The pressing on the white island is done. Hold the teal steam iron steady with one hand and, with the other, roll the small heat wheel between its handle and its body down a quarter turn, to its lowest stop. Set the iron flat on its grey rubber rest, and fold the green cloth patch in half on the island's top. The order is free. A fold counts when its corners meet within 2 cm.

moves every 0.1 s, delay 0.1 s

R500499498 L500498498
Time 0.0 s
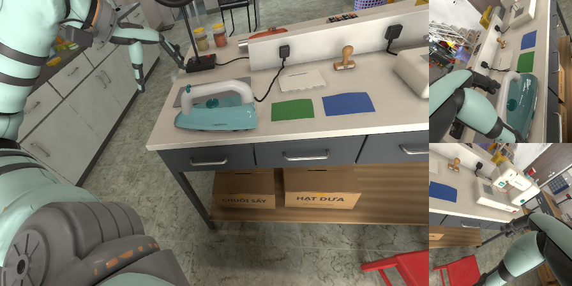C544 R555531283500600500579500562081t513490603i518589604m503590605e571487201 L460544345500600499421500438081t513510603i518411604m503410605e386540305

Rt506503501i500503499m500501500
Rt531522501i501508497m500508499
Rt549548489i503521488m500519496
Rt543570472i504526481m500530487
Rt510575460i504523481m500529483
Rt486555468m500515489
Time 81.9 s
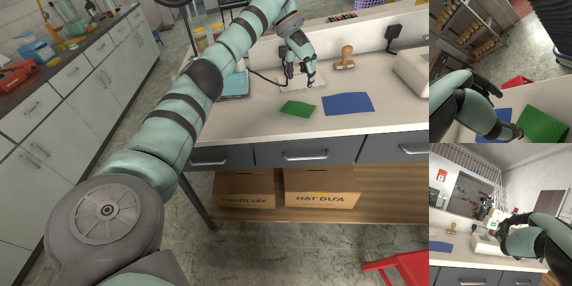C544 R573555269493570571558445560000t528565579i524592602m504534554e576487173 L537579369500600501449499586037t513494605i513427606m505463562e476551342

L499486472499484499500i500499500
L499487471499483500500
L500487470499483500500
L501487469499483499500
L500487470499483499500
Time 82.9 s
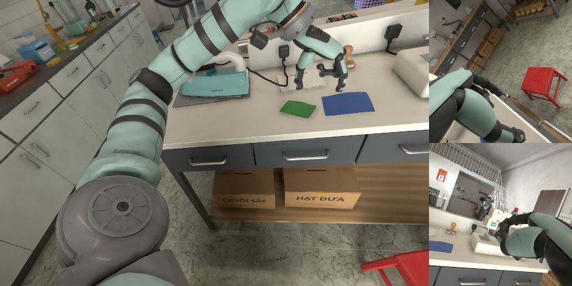C544 R573555269493570571558445560000t528565579i524592602m504534554e576487173 L537565338500600500409499541040t512497604i513425606m505463562e450549345

L500494487500493499500
L499496493499496500500
hold
L500498499
hold
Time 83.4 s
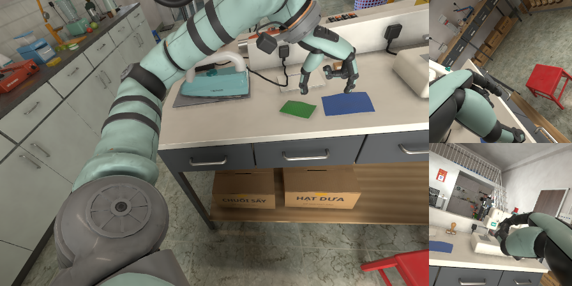C544 R573555269494570571558445560000t528565579i524592602m504534554e576487173 L537563332500600500404500529040t512497604i513425606m505463562e448546345

hold
hold
hold
hold
hold
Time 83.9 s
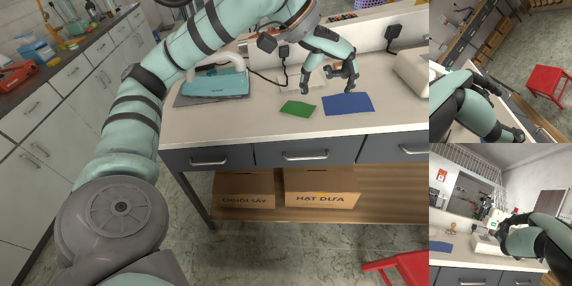C544 R573555269494570571558445560000t528565579i524592602m504534554e576487173 L537563332500600499404500529040t512497604i513425606m505463562e448546345

L500498499
hold
hold
hold
hold
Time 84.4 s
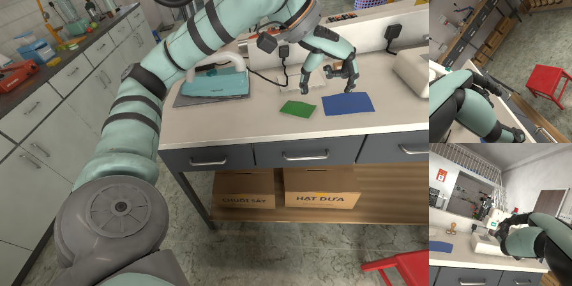C544 R573555269494570571558445560000t528565579i524592602m504534554e576487173 L537563332500600499404500529040t512497604i513425606m505463562e448546345

done
